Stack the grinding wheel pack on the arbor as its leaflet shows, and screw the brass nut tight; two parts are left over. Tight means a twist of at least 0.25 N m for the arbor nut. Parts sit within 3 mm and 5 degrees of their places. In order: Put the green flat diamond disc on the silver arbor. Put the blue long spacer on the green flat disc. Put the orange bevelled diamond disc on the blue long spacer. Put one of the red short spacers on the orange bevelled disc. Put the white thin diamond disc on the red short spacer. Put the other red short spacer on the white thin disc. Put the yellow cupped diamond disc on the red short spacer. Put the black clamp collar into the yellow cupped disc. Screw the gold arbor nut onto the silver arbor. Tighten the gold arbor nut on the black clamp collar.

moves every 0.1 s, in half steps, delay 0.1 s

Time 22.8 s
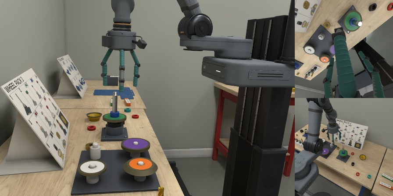C513 R475546465499600501486499599115e510426477

R534512402
R534514402
R533516401
R534522402
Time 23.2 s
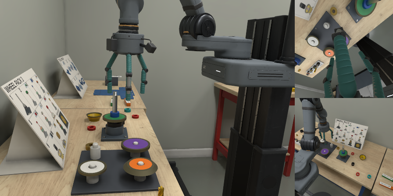C513 R482549444500600501486499599115e512427462

R532528403
R531536409
R530544412
R527556420
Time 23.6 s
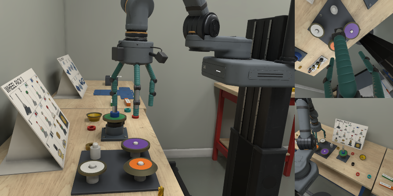C513 R489555423500600501486499599115e513432446

R523568429
R516574449
R510574468
R504560486
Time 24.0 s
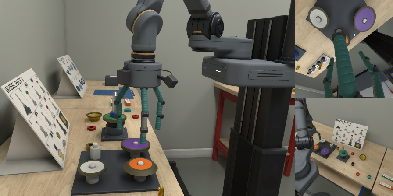C513 R495569408500600501486499599115e512443429

R501544497
R498522501
R498508501
hold
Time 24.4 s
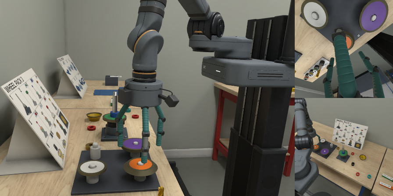C513 R495579406500600501486499599115e509450423

hold
R502520504
R500542504
R500552504
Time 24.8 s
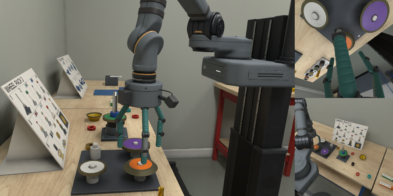C513 R495581406500600500486500599115e508451423

R499548503
R500538500
R500526500
R500514500
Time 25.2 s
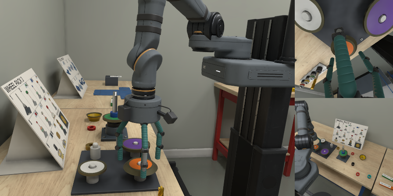C513 R495591407500600501486499599115e505460419

hold
hold
hold
R502498499500500500470
hold
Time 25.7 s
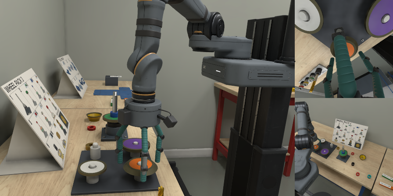C513 R495593407500600500486500599115e504462419

R500500500
hold
hold
hold
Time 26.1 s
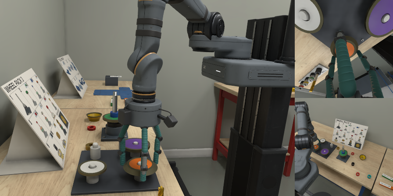C513 R495593407500600500486500599099e504461419

hold
hold
hold
hold
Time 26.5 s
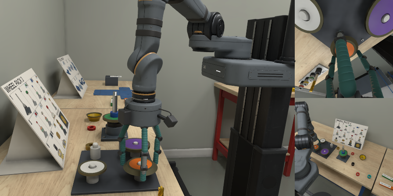C513 R495593407500600500486500599098e504461419

R500480500
R500456500
R500430504
R497414511
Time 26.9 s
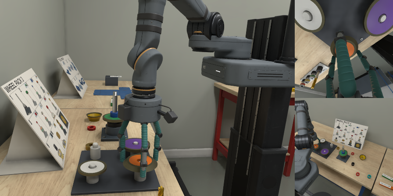C513 R495588407500600500486500599098e506457420

R493406524
R487408539
R480416556
R476424570
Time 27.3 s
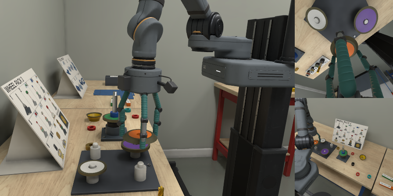C513 R494569412499600500486500599098e511441432

R473438580
R469448587
R468458589
R466466593
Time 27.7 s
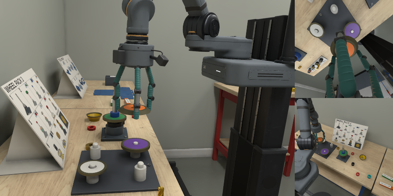C513 R488555428499600500486500599098e512431450

R467472595
R466478598
R467482599
R466486598
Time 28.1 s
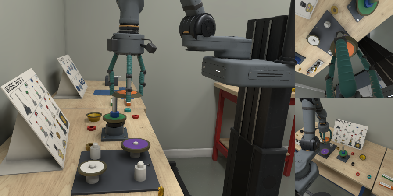C513 R480548448500600500486500599098e512427466

R466490598
R464492598
R464496598
R467500595
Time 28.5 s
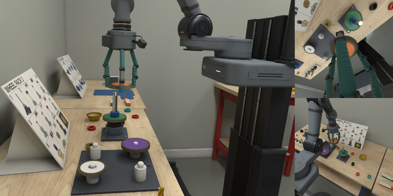C513 R473546470500600500486500599098e509426481

R469514587
R475526572
R484534542
R494532514
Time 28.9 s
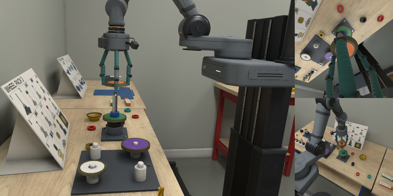C513 R466549489500600500486500599098e503429492

R498520501
R502508499
hold
hold
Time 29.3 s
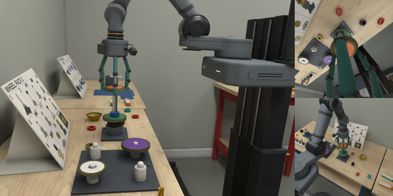C513 R465554491500600500486500599098e500432493

hold
hold
hold
hold
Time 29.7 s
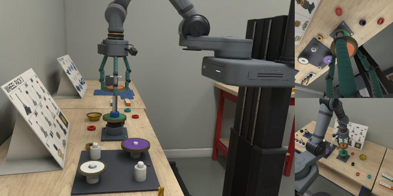C513 R465554491500600500486500599098e500432493

R499510498
R499524498
R499532498
R500536500
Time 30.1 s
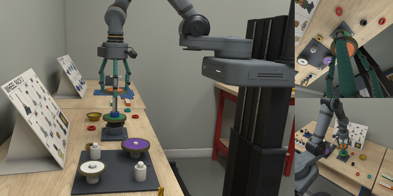C513 R465557490500600500486500599098e498433493

R500550500
R497564499
R499566498
R499558498
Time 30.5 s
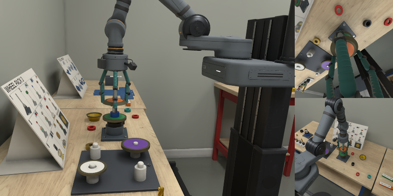C513 R466570491500600500486500599098e490440493

R499540498
R499526498
R499512498
hold
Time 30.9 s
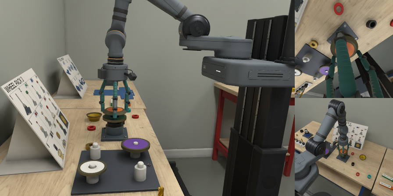C513 R466578491500600500486500599098e484447492

hold
R499502498500498500511
R499500498
hold
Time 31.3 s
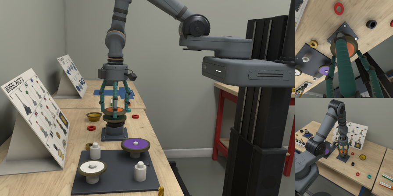C513 R465578491500600500485500599100e483447492

R500494500
R501474502500502500500
R503452501
R503428501500504500500
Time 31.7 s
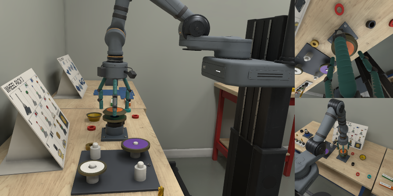C513 R465574490499600500486500599110e485446492

R498412501499506498500
R491406505501506497500
R480408513502508499500
R452434528500508500500
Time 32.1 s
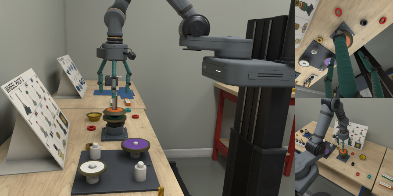C513 R464555491500600500490500600110e497434493

R426466540499506498500
R416504547501506497500
R418534546500506500500
R431562537500506500500
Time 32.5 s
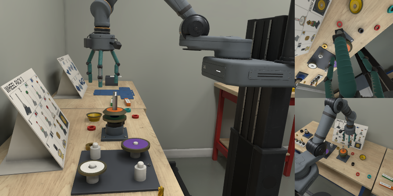C513 R449550499501600500495500600110e495435498

R449580527501508502500
R464594522501508502500
R475600513500506504500
R486594508500506504500
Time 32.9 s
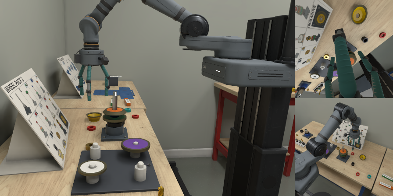C513 R439568505502600500500500600110e482451502

R493584504
R496564502501502502500
R498546501
R500526500
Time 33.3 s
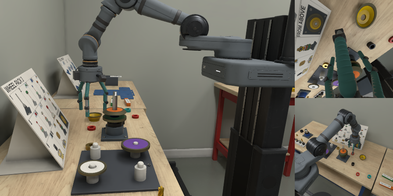C513 R438584506501600500503500600110e475463503

hold
R500500500
hold
hold
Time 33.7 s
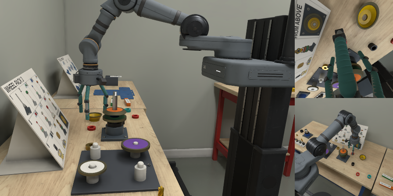C513 R438586506500600500503500600110e474466503

R502522499500500500460
R503544496500500500460
R501554497500500500460
R499548498499500503460
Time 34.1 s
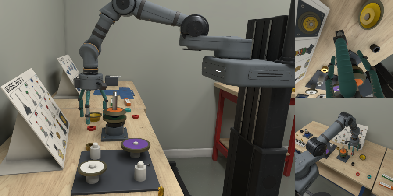C513 R438592505501600500503500600099e473469503

R502538499498500501461
R501526502
R500514500
hold
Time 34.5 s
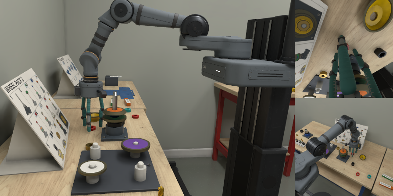C513 R438600505501600500503500600064e471476503

R500500500
R500500500
R500500500501502502468
hold
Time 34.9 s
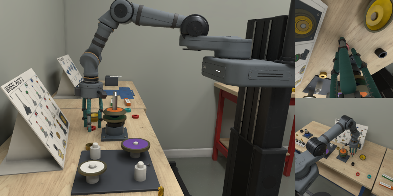C513 R438600505500600500503500600056e471477503

R500500500500500500500
hold
hold
hold
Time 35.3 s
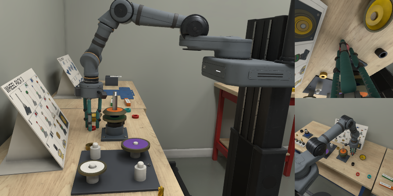C513 R438600505500600500503500600037e471477503

hold
hold
hold
hold
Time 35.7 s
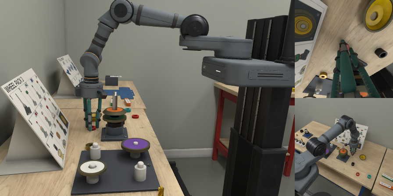C513 R438600505500600500503500600035e471477503

R500476500
R500450500
R502426499500498500500
R504408498501496497500
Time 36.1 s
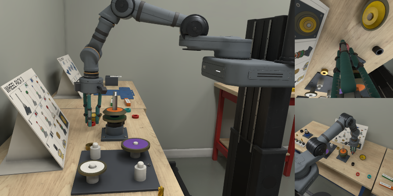C513 R438593505499600500503500600035e472472503

R505396497501494497500
R509392495501492497500
R517390493499492498500
R522390490499492498500
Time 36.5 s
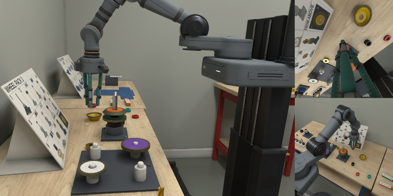C513 R439570504499600500498500600035e479455502

R533396485501492497500
R544406476501492497500e561434490
R563424464501492497500
R580448459498492496500
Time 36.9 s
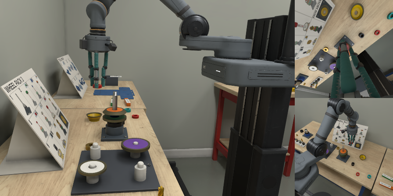C513 R447548500499600501492499600035e492438500

R585480455498492496500
R577508457501492497500
R550528471501494497500
R523534488
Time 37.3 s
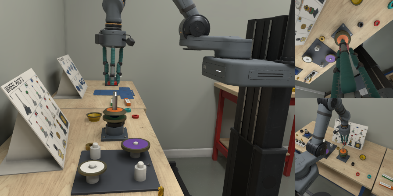C513 R464546491499600501486499599035e504429495

R507524496
R500510500
hold
hold
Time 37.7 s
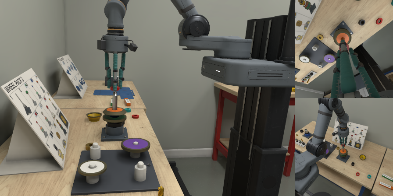C513 R465550491500600500486500599035e502430494

R500510500
R502522499
R500530500
R500536500
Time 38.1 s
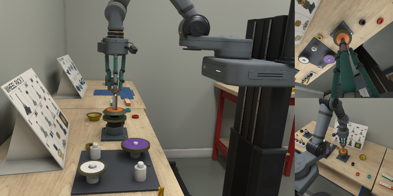C513 R466553490500600500486500599035e501431494

R500546500
R500558500
R500558500
R500550500
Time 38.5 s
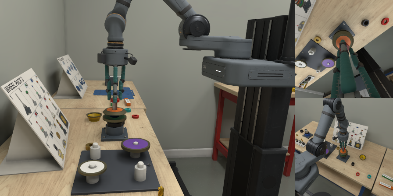C513 R466564491500600500486500599035e494437493

R500536500
R500522500
R500510500
hold
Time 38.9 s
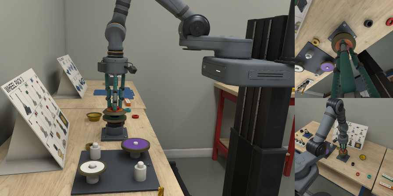C513 R466571491500600500486500599035e488442493

hold
R500502500500500500540
R500500500500500500540
R500498500500500500540
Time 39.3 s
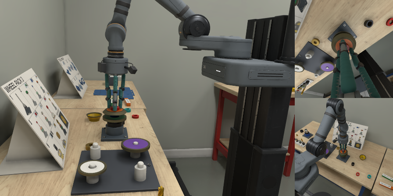C513 R466571491500600500486500599039e488442493

R500492500500500500540
R500474500500500500540
R500450500500500500537
R500424500
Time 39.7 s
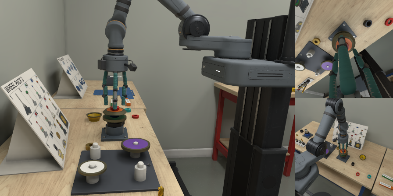C513 R465567490500600500486500599072e490440493

R501408493
R501414468
R498430437
R495460410
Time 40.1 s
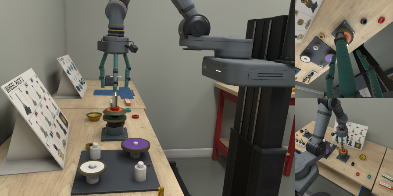C513 R466549486499600500486500599096e502430492

R492488396
R493502388
R494506392
R496506391
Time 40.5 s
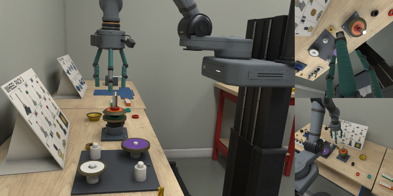C513 R464546464500600500486500599096e504429479

R494508392
R494512392
R494516392
R494520392
